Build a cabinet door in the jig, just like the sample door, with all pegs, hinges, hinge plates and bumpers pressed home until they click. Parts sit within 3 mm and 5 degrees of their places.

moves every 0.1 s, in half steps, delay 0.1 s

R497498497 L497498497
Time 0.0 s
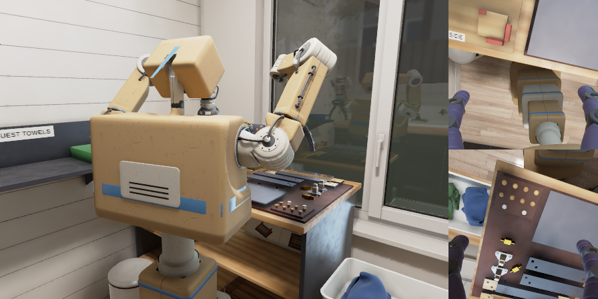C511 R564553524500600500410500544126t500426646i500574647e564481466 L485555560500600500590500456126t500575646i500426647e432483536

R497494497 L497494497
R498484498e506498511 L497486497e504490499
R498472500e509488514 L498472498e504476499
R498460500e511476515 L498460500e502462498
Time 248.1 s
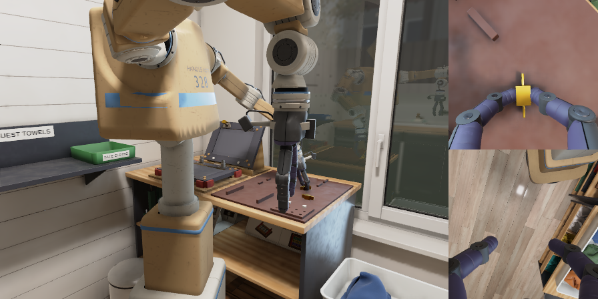C511 R528547375500600500536500593061t500461646i500538647e492465339 L594608573534594506515501401011t500514646i500487646e528509586

hold
Lt500487494
Lt500487495
L498488500i500519492
L498474500
L489458506500494500500
L472448518500486500500
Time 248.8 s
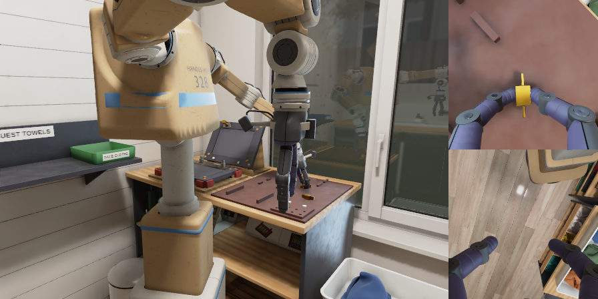C511 R528547375500600500536500593061t500461646i500538647e492465339 L593604574534594506516501401011t500514646i500486646e527507589

L447446536500474500500t500489495i500518492
L425452554500460500500i500517493
L408460566500450500500
L401466573500446500500
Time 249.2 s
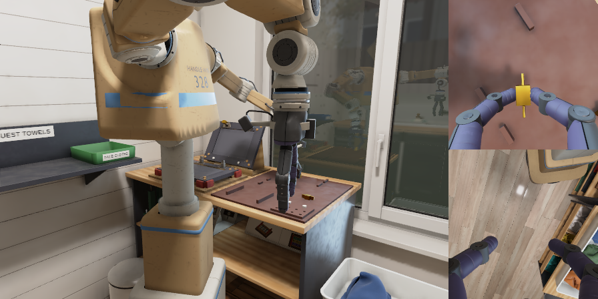C511 R527547375500600500536500593061t500461646i500538647e492465339 L582596582532594513536501407011t500514646i500486646e521501597

L398472574500444500500
L400478575500444502500
L398480576500444502500
L398482574500446502500
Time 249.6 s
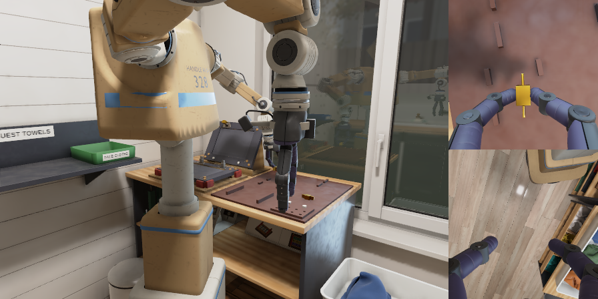C511 R528547375500600500536500593061t500461646i500538647e492466339 L559590600524594525572500431011t500514646i500486646e508488607

L399484572500446500500
L401486573500444500500
L398486574500444500500
L398486576500444502500
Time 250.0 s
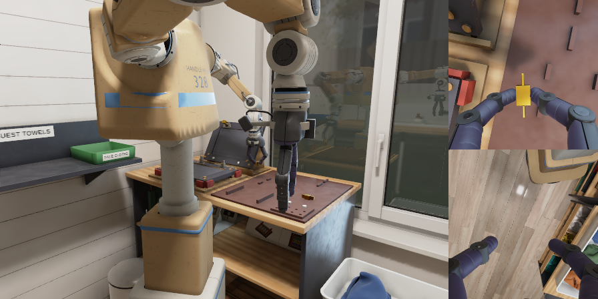C511 R527547375500600500536500593061t500461646i500538647e492466339 L541588613514594532591500459011t500514646i500486646e502480610

L396486576500444502500
L398488576500444502500
L400488575500444500500e479468502
L400490575500444500500e479478502
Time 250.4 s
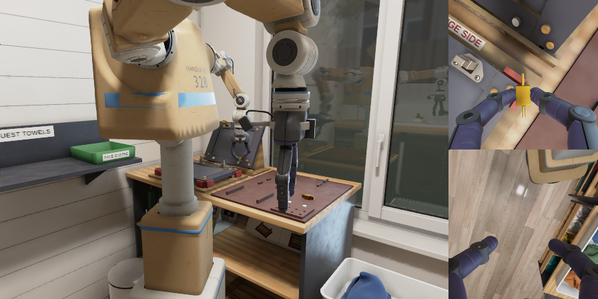C511 R528547375500600500536500593061t500461646i500538647e492466339 L520586629500594534600501498011t500514646i500486646e497470611

L400490575500446500500
L397490578500444500500
L398492574500446500500
L398492574502446500500
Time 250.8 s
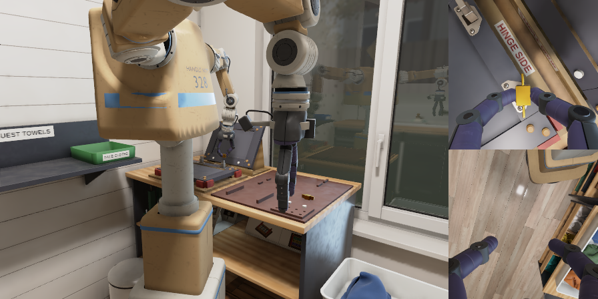C511 R528547375500600500536500593061t500461646i500538647e492466339 L499585645487594531593500538011t500514646i500486646e494466611

L403494571502448502500
L408496568500450502500
L427500556500460500500
L444504541502470500500
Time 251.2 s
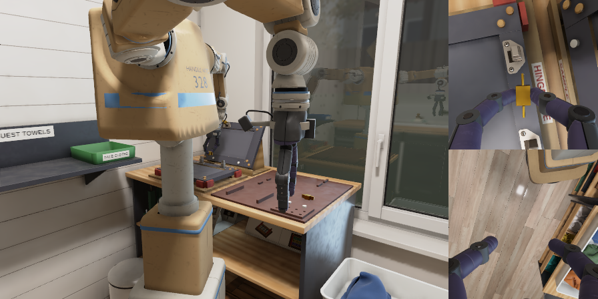C511 R528547375500600500536500593061t500461646i500538647e492466339 L479585661476594524571501570011t500514646i500486646e494472612

L464504523502482500500
hold
hold
hold
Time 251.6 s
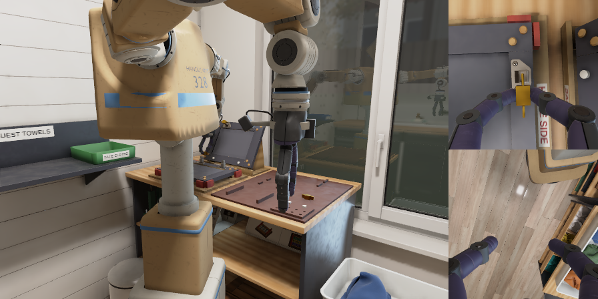C511 R528547375500600500536500593061t500461646i500538647e492466339 L474586664473594522565501576011t500514646i500486646e494475612

hold
hold
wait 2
L490498508
L480500516500498502500
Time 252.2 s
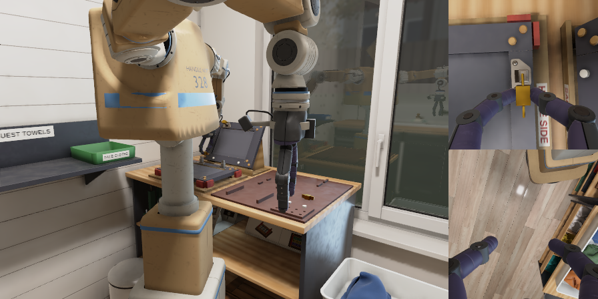C511 R528547375500600500536500593061t500461646i500538647e492466339 L474586665473594522566501575011t500514646i500486646e495476612

L475504519499498504500
L480508516499498504500
L488508508
L494506501
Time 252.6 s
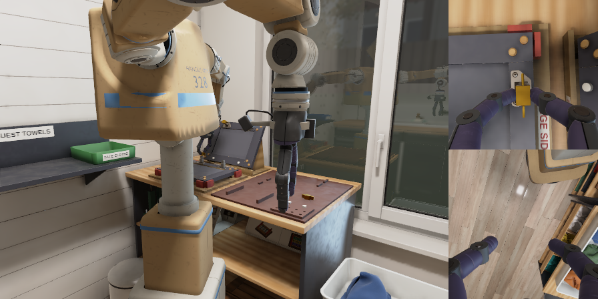C511 R528547375500600500536500593061t500461646i500538647e492466339 L471588668471593521565503576011t500514646i500486646e495481611

L497504497
L498506498
L498510500
L498512500
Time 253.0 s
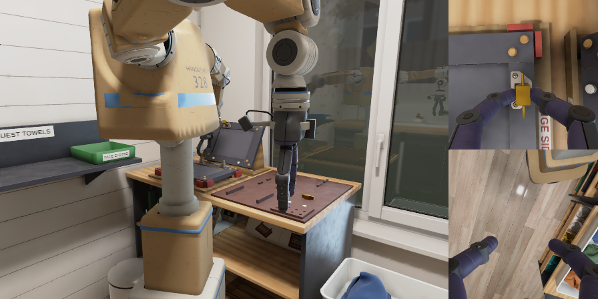C511 R528547375500600500536500593061t500461646i500538647e492466339 L470590668471593521565503576011t500514646i500486646e495484611

L498514498i500518492
L498514500
hold
L498502498
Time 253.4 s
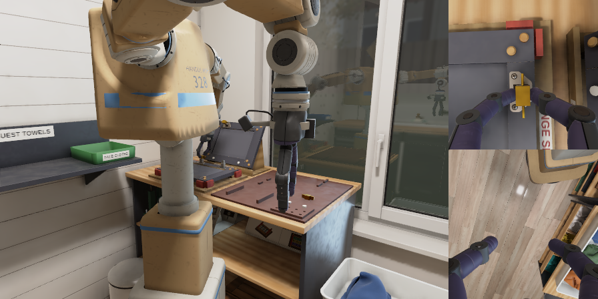C511 R528547375500600500536500593061t500461646i500538647e492466339 L470592668471593521565503576011t500514645i500486646e496487610

Lt500488495i500521491
Lt500487495i500522490
hold
L498508498
L498514498
L498520498
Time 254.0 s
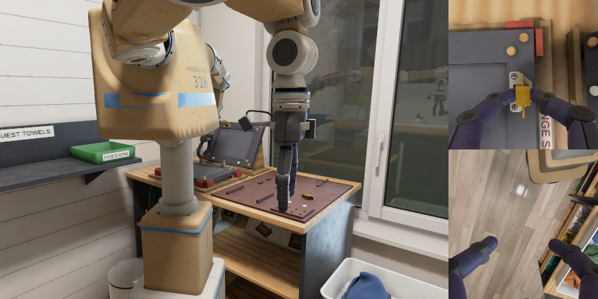C511 R528547375500600500536500593061t500461646i500538647e492466339 L470592668471593522565503576011t500514645i500486646e496488610

L498526498
Lt500486494i500522490
L500520498t500484493i500524489
L500508498i500525489
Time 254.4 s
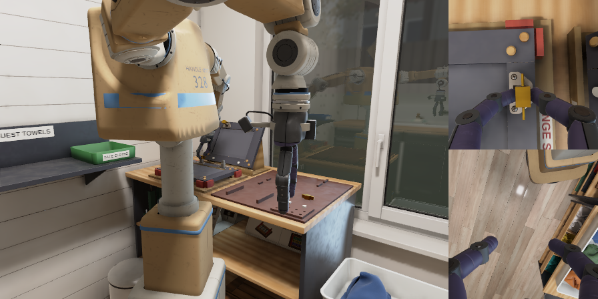C511 R527547374500600500536500593061t500461646i500538647e492466339 L470594668471593522565502576010t500514645i500487645e495490610

L500500498t500482492i500527487
L500492498i500528486
L500486498
L498486498i500527487
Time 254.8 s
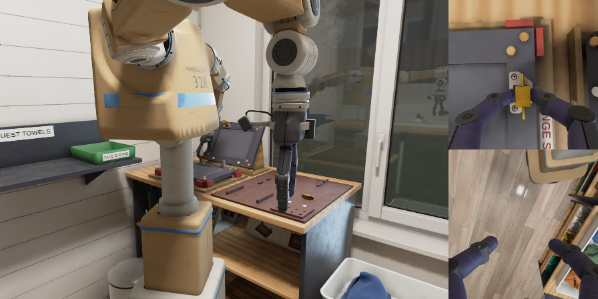C511 R527547375500600500536500593061t500461646i500538647e492466339 L470593668471593521565503576011t500514645i500487646e495488610

hold
L498488498t500483492i500525488
Lt500485493i500523489
Lt500486494i500521490
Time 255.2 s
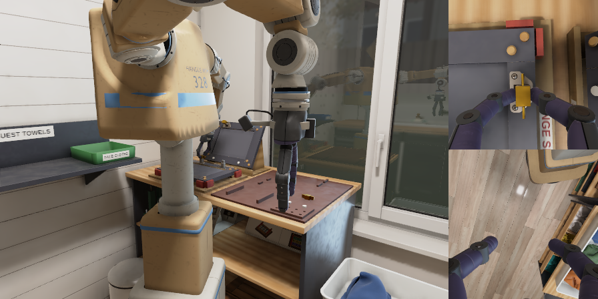C511 R528547375500600500536500593061t500461646i500538647e492466339 L470592668471593521565503576011t500514646i500487646e495487611

Lt500487494i500520491
Li500519492
L498494498t500488495i500518492
L500496500t500491496i500514494
Lt500497499i500505498
Lt500501500i500499500
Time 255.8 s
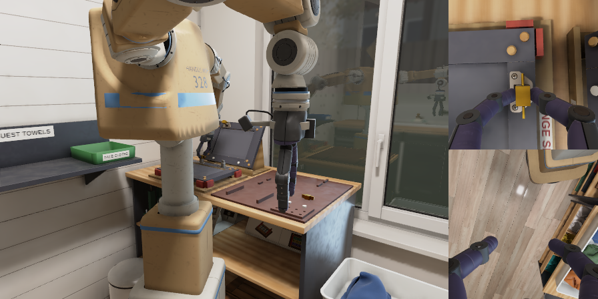C511 R528547375500600500536500593061t500461646i500538647e492466339 L470593668471593521565503576011t500515646i500486646e496487611

L498494498t500503500i500497500
Lt500505500i500496500
Lt500508500i500493499
Lt500506500i500494500
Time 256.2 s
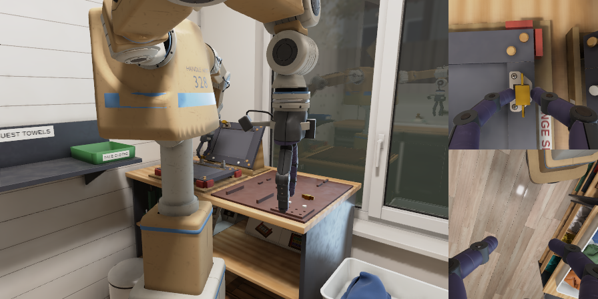C511 R528547375500600500536500593061t500461646i500538647e492466339 L470592668471593522565502576020t500519646i500482647e496487611

hold
L498494500
L498476500
L499458496
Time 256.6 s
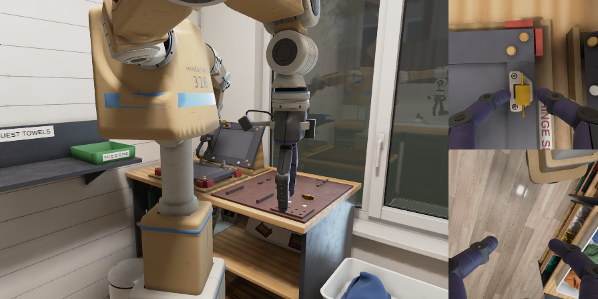C511 R528547375500600500536500593061t500461646i500538647e492466339 L470592668471593521565503576029t500524646i500477647e496487611

L504454480
L515460460498500498500
L533474429497500495500
L550488402495498495500
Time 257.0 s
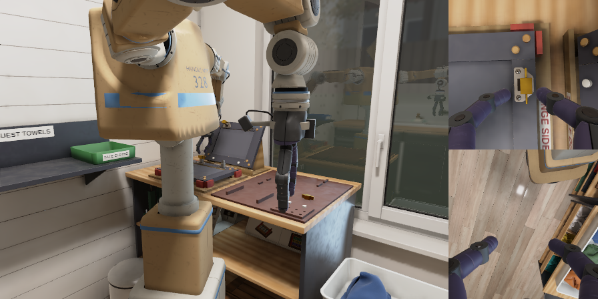C511 R528547375500600500536500593061t500461646i500538647e492466339 L472584664472593522565502576030t500524646i500477647e494475612

L563498387493498494500
L568504382493498494500
L572508384493498492500
L576508385493498492500
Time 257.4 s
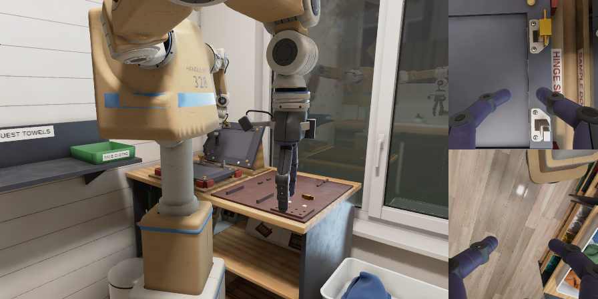C511 R528547375500600500536500593061t500461646i500538647e492466339 L486584640476595518564502577030t500524646i500477647e492464611

L577508390493500494500
L578510392493500494500
L580512394493498492500
L584512393495498493500
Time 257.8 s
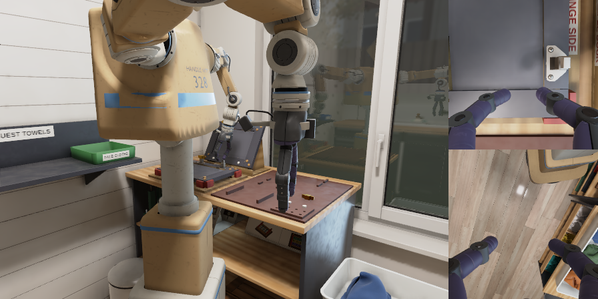C511 R528547375500600500536500593061t500461646i500538647e492466339 L500586621480597515564502577030t500524646i500477647e494466611

L588512396495498493500
L589512398495498493500
L590512403495498493500
L592512405495500493500
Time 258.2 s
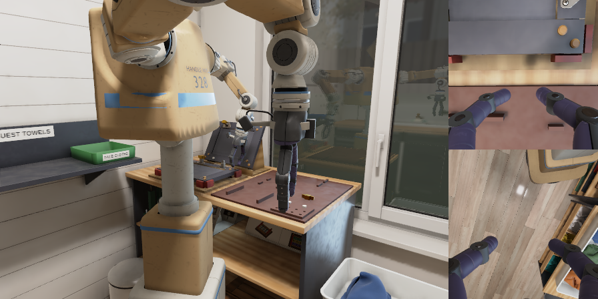C511 R528547375500600500536500593061t500461646i500538647e492466339 L519589599485598511563501578030t500524646i500477647e501477610

L596514404495500493500
L595514408495500493500
L597514410495498493500e575562446
L598514413495498493500
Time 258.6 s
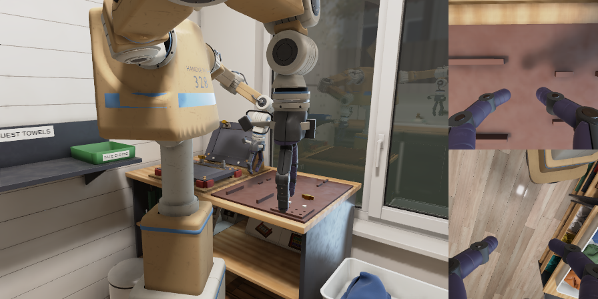C511 R528547375500600500536500593061t500461646i500538647e492466339 L541592578490599507563501578030t500524646i500477647e516496601

L604514414495498493500e581542429
L604516416495500493500e578534423
L607516421498500491500e575526416
L608516425498500491500
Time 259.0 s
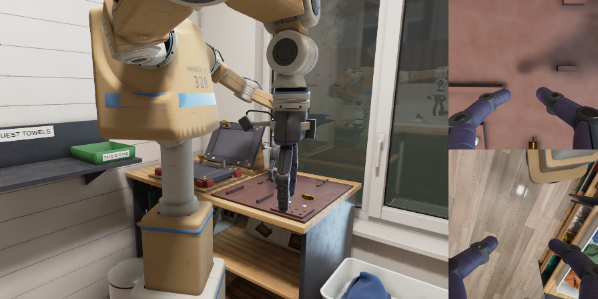C511 R528547375500600500536500593061t500461646i500538647e492466339 L560596563493600503562501579030t500524646i500477647e528502590

L604516432496498491500
L595518440496498491500
L575516457
L548514476499500494500
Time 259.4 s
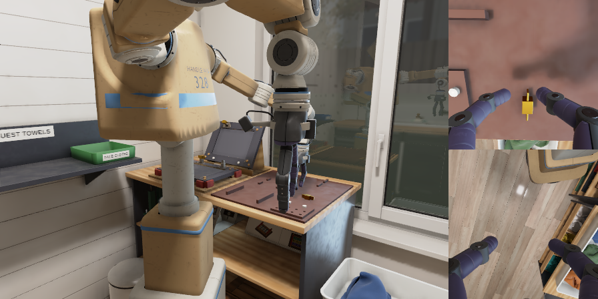C511 R528547375500600500536500593061t500461646i500538647e492466339 L584600547498600500561501579030t500524646i500477647e544506567

L522508490
hold
hold
L496498501
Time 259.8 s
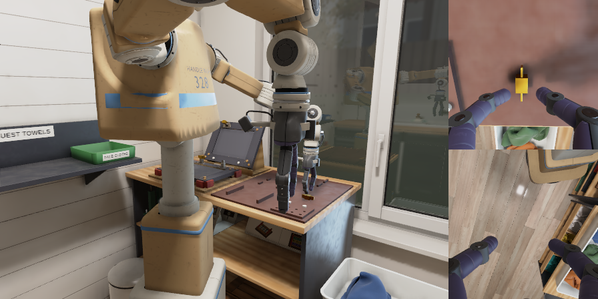C511 R528547375500600500536500593061t500461646i500538647e492466339 L589602544500600500561500579030t500524646i500477647e545506563

hold
hold
hold
L494498501
hold
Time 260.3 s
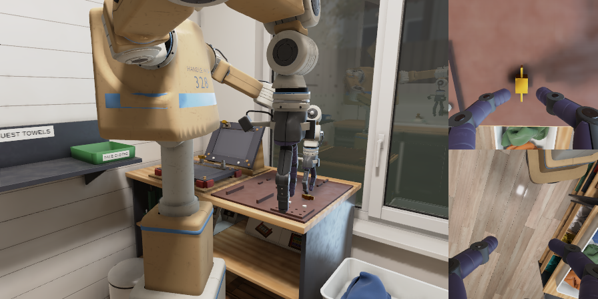C511 R528547375500600500536500593061t500461646i500538647e492466339 L589602544501600500561500579030t500524646i500477647e545507563

hold
hold
L496506499500504500500
L496514499500508500500
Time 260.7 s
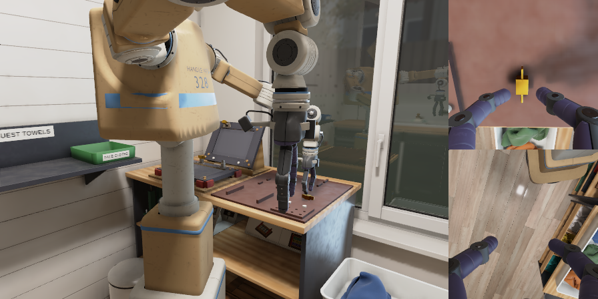C511 R528547375500600500536500593061t500461646i500538647e492466339 L589603545501600500562500579030t500524646i500477647e545507563

L494520499500508500500
L496520501500506500500
L496518501
L496512501
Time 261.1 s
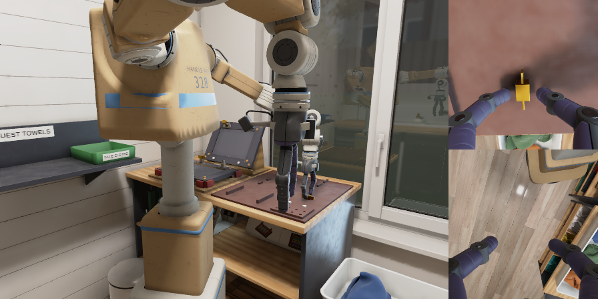C511 R528547375500600500536500593061t500461646i500538647e492466339 L588607544500600500565500576030t500524646i500477647e545508561

L496506501
hold
hold
Lt500494500i500505500
Lt500490500
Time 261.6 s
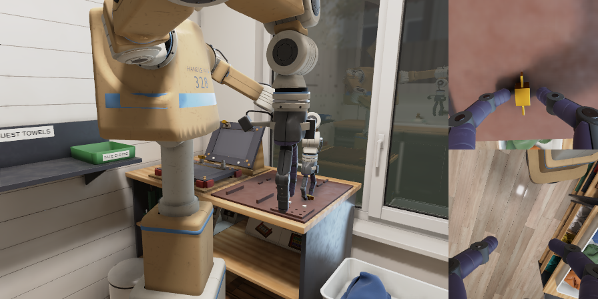C511 R528547375500600500536500593061t500461646i500538647e492466339 L588609545500600500565500576030t500524646i500477647e545509559

Lt500495500i500505500
Lt500495500i500505500
Li500505500
Lt500497499i500504499
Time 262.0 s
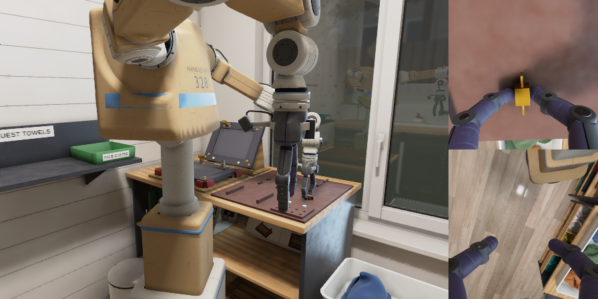C511 R528547375500600500536500593061t500461646i500538647e492466339 L588609545500600500565500576015t500515646i500483647e545509559

Lt500490496i500515494
L496496499t500483492i500524488
hold
hold
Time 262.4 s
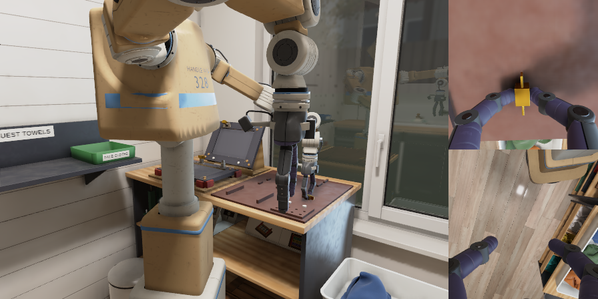C511 R528547375500600500536500593061t500461646i500538647e492466339 L588609544500600500565500576011t500513645i500485646e545509559

Li500522490
Lt500485494
hold
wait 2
L496494501t500486494i500520491
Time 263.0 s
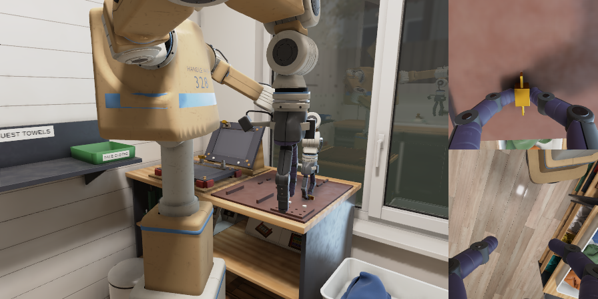C511 R528547375500600500536500593061t500461646i500538647e492466339 L588609544500600500565500576011t500513646i500485646e545509559

Lt500487494
Li500519492
L496496501
hold
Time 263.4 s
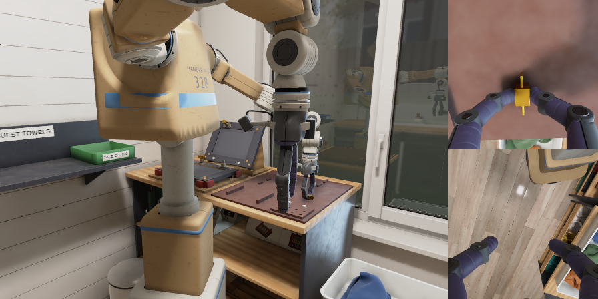C511 R528547375500600500536500593061t500461646i500538647e492466339 L588608544500600500565500576011t500513646i500485646e545509559

Lt500488495
L496488501i500518492
L496472501
L485462513
L466462534
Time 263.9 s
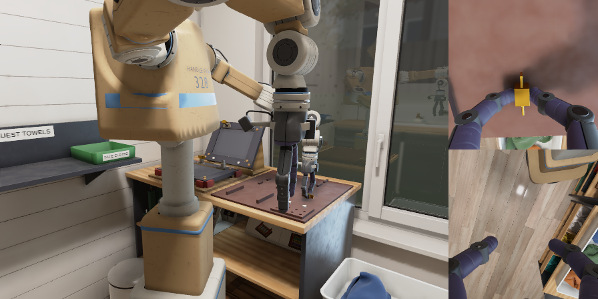C511 R528547375500600500536500593061t500461646i500538647e492466339 L588606544500600500565500576011t500513646i500485646e545508561

L447464556
L430466577500500502500
L420470587
L415472592
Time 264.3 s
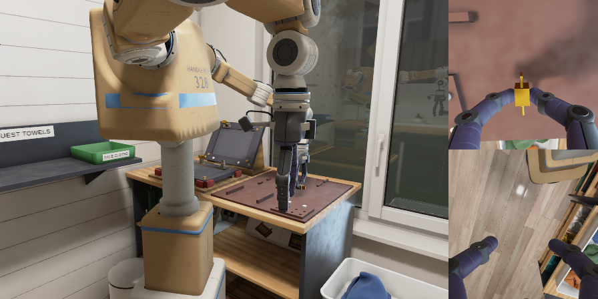C511 R527547375500600500536500593061t500461646i500538647e492466339 L577598557500600501565499576011t500513646i500485646e534504583

L412474594
L415476592
L415478592
L412478594
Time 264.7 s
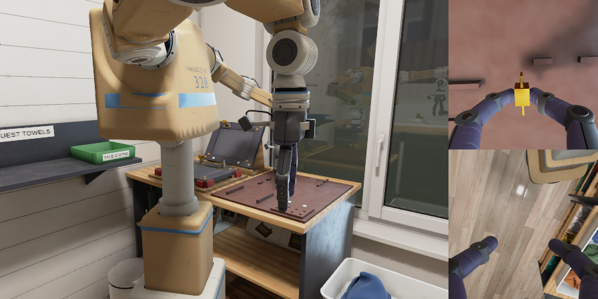C511 R527547375500600500536500593061t500461646i500538647e492466339 L562594574500600501565499576011t500513646i500485646e522498597

L413478592
L412478594
L415480592
L415480590
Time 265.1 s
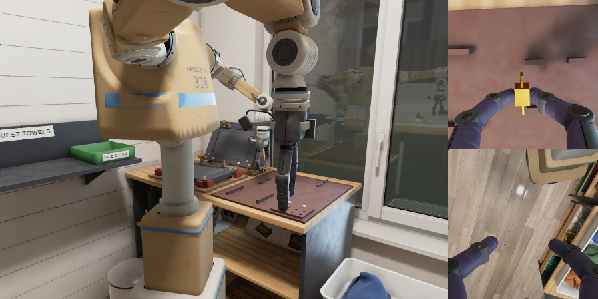C511 R527547375500600500536500593061t500461646i500538647e492466339 L543590595500600500565500576011t500513646i500485646e503481609

L415480592
L413480592
L415482592
L415484592e469462502
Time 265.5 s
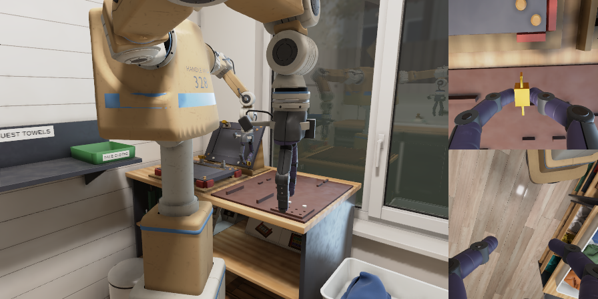C511 R528547375500600500536500593061t500461646i500538647e492466339 L528587612500600500565500576011t500513646i500485646e496471611

L418486589e475476501
L421488583e482484500
L432494567e490494500
L453498549
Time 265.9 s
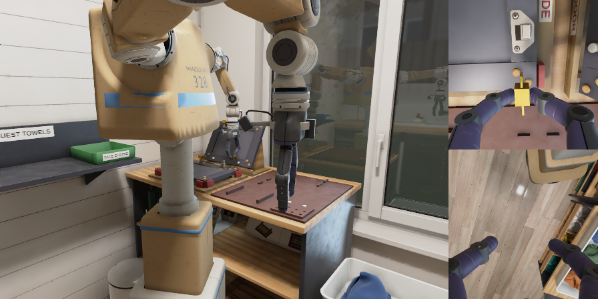C511 R527547375500600500536500593061t500461646i500538647e492466339 L509585632500600500565500576011t500513646i500485646e491465611

L471502529
hold
hold
L498496498
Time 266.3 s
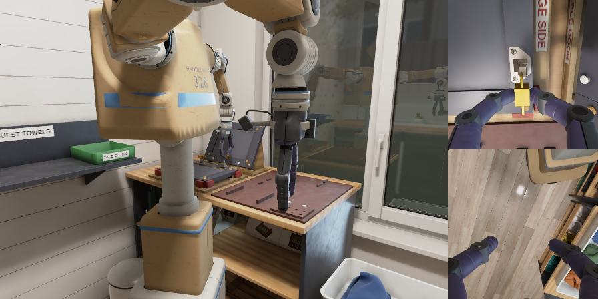C511 R528547375500600500536500593061t500461646i500538647e492466339 L505586638500600500565500576011t500513646i500485646e491466612

hold
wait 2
L500498498
L501498496
hold
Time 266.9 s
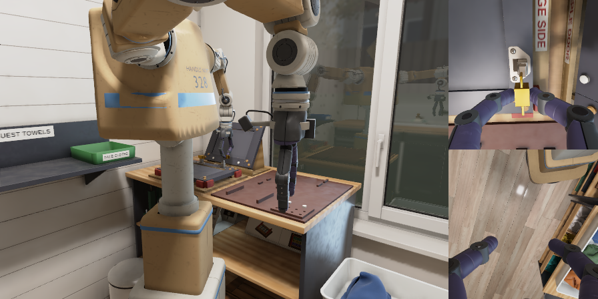C511 R528547375500600500536500593061t500461646i500538647e492466339 L505586638500600500565500576011t500513646i500485646e491466612

hold
hold
L488498508
L478502518500502500500
L475506519
